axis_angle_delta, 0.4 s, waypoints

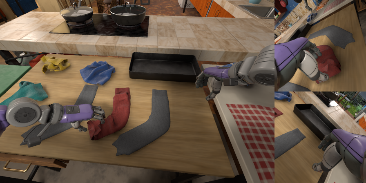R 479 -259 952, 0 0 -100, 98 19 0, 50, tips 15 15 124, 21 79 125, 4 80 125, -13 80 122. L 388 178 849, 7 -15 -99, -43 89 -17, 60, tips 15 -10 125, 21 -84 125, 4 -84 125, -13 -85 122. Base. Head 0 49. Camera 167 0 1305, 66 0 -75, 0 -100 0

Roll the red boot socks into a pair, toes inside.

right rotation: -0.31 -0.39 -0.86 0.1; gripper: 5.0; thumb: 0.0 0.0 0.0; index: 0.0 0.0 0.0; middle: 0.0 0.0 0.0; ring: 0.0 0.0 0.0
left position: 0.0 0.0 -1.7; rotation: 0.87 0.08 0.48 0.1; thumb: 0.0 0.0 0.0; index: 0.0 0.0 0.0; middle: 0.0 0.0 0.0; ring: 0.0 0.0 0.0
base: 0.0 0.0 0.0
head: 0.1 0.0
